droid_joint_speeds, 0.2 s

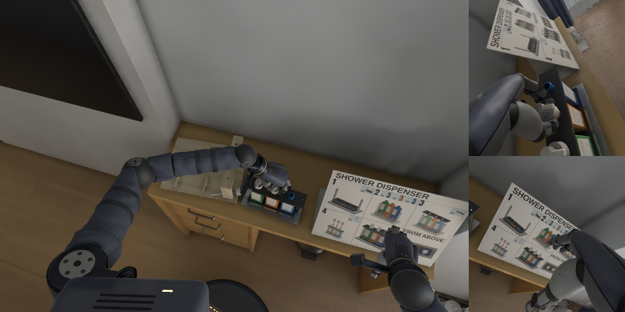R joints 81 92 -86 133 -121 60 -130, 430 -350 1143, 0 0 -100, 100 0 0, 96, tips 15 -12 123, 21 106 124, 4 106 125, -13 107 122, -28 104 102. L joints 61 22 -78 80 78 -51 -24, 548 -19 984, 0 0 -100, -27 96 0, 23, tips 16 -27 124, 24 -65 125, 7 -66 125, -10 -40 62, -21 -39 56. Torso joints 862. Base. Camera 157 -108 1995, 40 24 -89, 42 -90 -6

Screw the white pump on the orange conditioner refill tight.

[0.00, 0.00, 0.00, 0.00, 0.00, 0.00, 0.00, 0.00, 0.000, 0.000, 0.000, 0.000, 0.000, 0.000, 0.000, 0.000, 0.000, 0.000, 0.000, 0.000, 0.000, 0.000, 0.000, 0.09, -0.34, 0.16, -0.80, 1.04, -0.73, -2.16, 0.92, 0.001, -0.020, -0.010, 0.000, 0.009, -0.003, -0.005, 0.013, -0.005, 0.000, 0.000, -0.008, 0.000, 0.000, 0.000, 0.000, 0.000, 0.000, 0.00]
